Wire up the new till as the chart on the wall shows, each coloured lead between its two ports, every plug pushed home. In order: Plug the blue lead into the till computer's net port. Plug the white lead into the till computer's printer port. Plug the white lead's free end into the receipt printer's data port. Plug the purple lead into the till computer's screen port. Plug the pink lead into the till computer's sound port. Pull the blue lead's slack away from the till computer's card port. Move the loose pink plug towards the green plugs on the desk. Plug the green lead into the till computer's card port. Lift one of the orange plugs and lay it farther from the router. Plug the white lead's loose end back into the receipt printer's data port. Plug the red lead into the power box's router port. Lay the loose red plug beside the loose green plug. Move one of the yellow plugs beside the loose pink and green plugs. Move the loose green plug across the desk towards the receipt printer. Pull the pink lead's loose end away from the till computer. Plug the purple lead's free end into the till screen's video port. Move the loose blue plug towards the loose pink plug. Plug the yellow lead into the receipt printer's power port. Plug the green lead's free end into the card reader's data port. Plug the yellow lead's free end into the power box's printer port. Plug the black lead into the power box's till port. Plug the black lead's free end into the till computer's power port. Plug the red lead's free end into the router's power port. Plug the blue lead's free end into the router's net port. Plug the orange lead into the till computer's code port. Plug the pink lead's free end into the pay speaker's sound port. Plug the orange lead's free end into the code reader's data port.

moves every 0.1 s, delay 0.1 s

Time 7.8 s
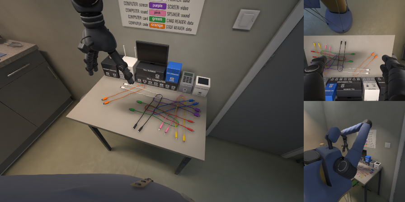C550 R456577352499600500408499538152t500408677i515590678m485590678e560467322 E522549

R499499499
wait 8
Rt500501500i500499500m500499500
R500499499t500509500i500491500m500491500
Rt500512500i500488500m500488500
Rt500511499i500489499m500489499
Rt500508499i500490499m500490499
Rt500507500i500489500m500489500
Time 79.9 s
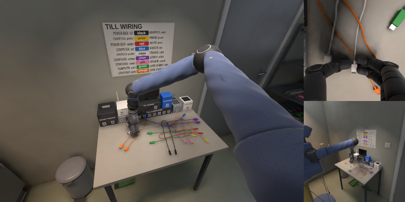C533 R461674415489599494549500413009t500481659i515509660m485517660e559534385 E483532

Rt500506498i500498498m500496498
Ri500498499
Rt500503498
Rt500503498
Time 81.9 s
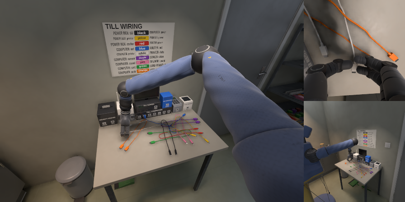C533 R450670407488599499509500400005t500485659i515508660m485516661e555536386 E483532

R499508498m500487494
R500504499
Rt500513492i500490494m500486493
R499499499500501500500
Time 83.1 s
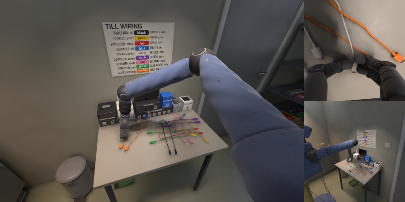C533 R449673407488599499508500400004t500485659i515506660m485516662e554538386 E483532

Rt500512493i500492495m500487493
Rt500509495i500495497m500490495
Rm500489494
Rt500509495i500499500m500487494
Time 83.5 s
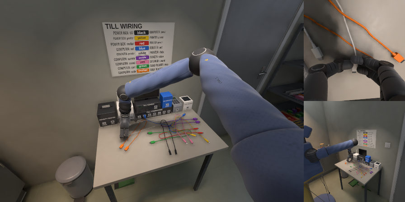C533 R449673407488599499508500400000t500486659i515501657m485517663e554537386 E483532

Rt500511494i500498499m500486493
Rt500512493i500497498m500485492
Rt500513492i500496498m500484492
Rt500507496i500498499m500490496
Rt500501500i500500501m500499500
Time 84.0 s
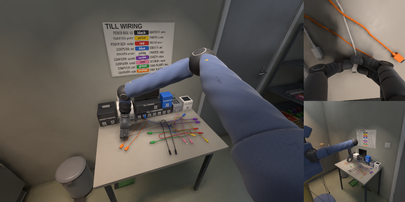C533 R449673407488599499508500400000t500487659i515499657m485517663e554537386 E483532

Rt500498500i500502500m500501500
Rt500497500i500504500m500503500
Rt500496500i500505500m500505500
Rt500493500i500512501m500507499
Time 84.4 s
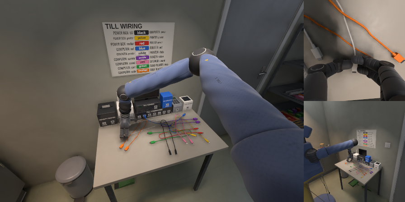C533 R449673407488599499508500400005t500484659i515503657m485520663e554538386 E483532

Rt500493499i500517502m500505498
Ri500515502m500501498
Rt500498500i500510502
Rm500498499
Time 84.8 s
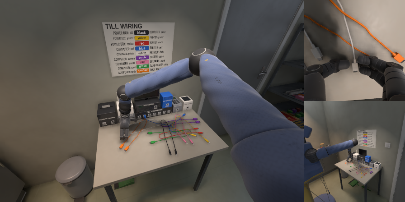C533 R449673407488599499508500400022t500477658i515519659m485523661e554538386 E483532

hold
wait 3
R500496499
R500492499
R500485500500501500500
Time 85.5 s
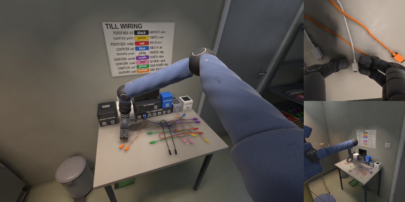C533 R449673407488599499508500400022t500477659i515521660m485522660e554537386 E483532

R499479501500504500500
R499478507500511500500
R499484515499524500500
R499491523497536500500e500511502
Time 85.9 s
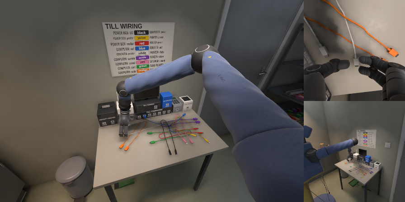C533 R449665410487599500496500400022t500477659i515521660m485522660e557535385 E483532

R498495526497542500500e498513502
R498495528497544500500m500499500
R498495528498544501500
R499497528499541502500
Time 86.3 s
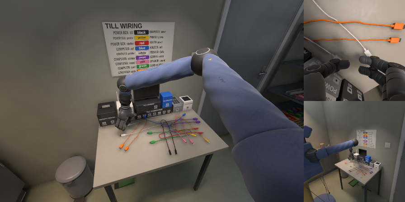C533 R449662421487599503439495421022t500477659i515521660m485522660e557540386 E483532

R498501526499535502500e496515502
R497506523499524501500e490514502
R494512519500512500500
R494516514
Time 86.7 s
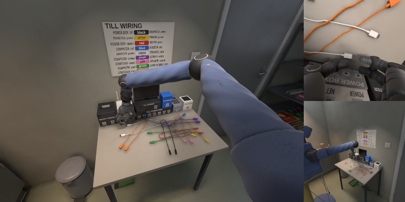C533 R448665432487599506411491455022t500477659i515521660m485521660e553546387 E483532

R496517507
R499514502
R500512498
R501509494
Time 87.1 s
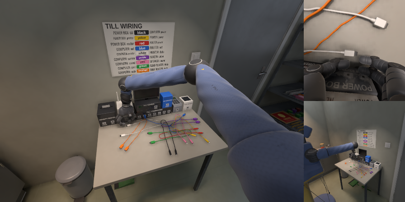C533 R447672435487599507411492455022t500477659i515521660m485521660e551551387 E483532

R502504489
R504501486
R505499484
R505498483e509500500
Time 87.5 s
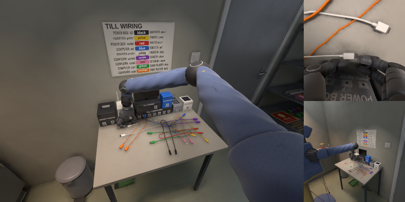C533 R449674431487599507411492455022t500477659i515521660m485521660e555552387 E483532

R504496484e508499500
R502493488e506498500
R501488493e504494499
R500485497
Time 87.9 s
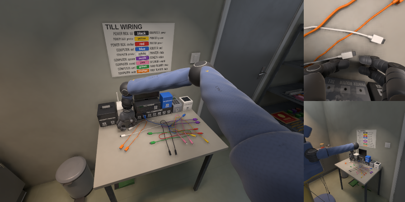C533 R450674426487599507411492455022t500477659i515521660m485521660e558550387 E483532

R499487499
R499490500
hold
hold
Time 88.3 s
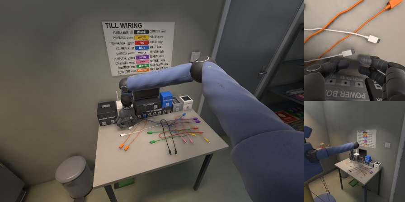C533 R450667426487599507411492455022t500477659i515521660m485521660e558546387 E483532

hold
hold
hold
R500494499500498500500
R501488499501495500500
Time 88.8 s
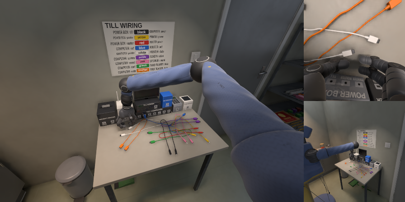C533 R450667426487599507411492455022t500477659i515521660m485521660e558546387 E483532

R502479498501486500500
R504473496502476500500
R506472495503466500500e510475496
R508477494503458500500e511475495
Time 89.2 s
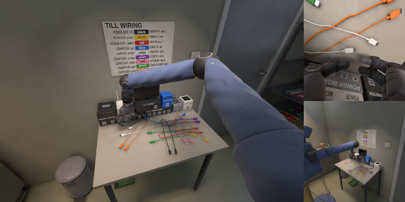C533 R451659425485599506426493433022t500477659i515521660m485521660e562538385 E483532

R509485494503454501500e509481496
R509493494503453502500e507487497
R507497496502453502500e504487497
R507497497502453502500e500487497
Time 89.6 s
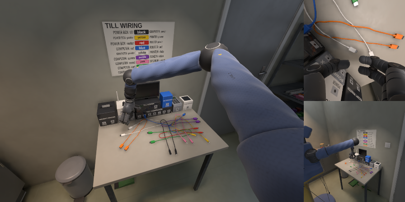C533 R455654423482598500483497402022t500477659i515521660m485521660e565530384 E483532

R507495498502457503500e499487497
R508493498501464503500
R507493498500474502500
R504493499500485501500
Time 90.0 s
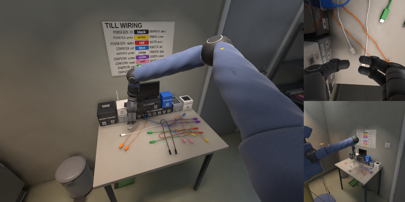C533 R458652422481598491540500409022t500477659i515521660m485521660e565524382 E483532

R502496499500493500500
hold
hold
hold
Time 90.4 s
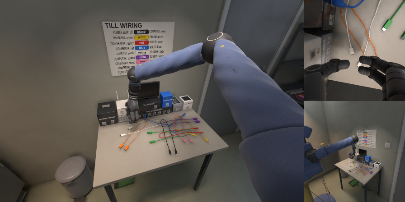C533 R459651422482598490549500413022t500477659i515521660m485521660e564523382 E483532

hold
R498504499501498499500
R496512500502495498500
R494524501502491497500
R493532502503488496500
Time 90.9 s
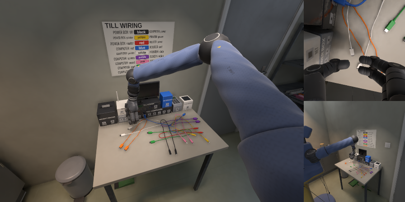C533 R458657423485598490555500417022t500477659i515521660m485521660e559525383 E483532

R493533502503489496500
R494528502503492497500e479521505
R497523500502495499500e492525505
R500517499e498521504
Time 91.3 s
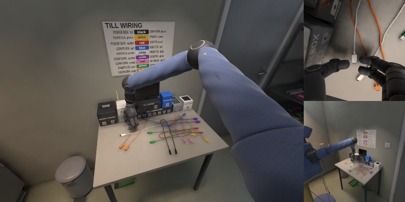C533 R456669424490599491566500425022t500477659i515521660m485521660e551532385 E483532

R503511500501500500500e500515503
R503505502
R503502503
R502501502
